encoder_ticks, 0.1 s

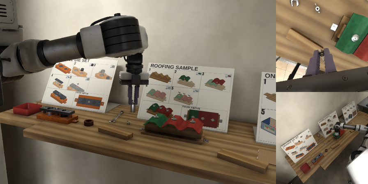R joints 78 103 -92 111 -77 84 -13, 667 -173 138, -1 1 -100, 71 -70 -2, 12. Torso joints 670. Base. Camera -138 -675 396, 84 50 -22, 52 -86 3
2936,3225,1005,3309,1171,3004,1895,12,670,0,0,2048

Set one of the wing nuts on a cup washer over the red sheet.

2929,3212,991,3210,1160,3013,1799,0,670,0,0,2048
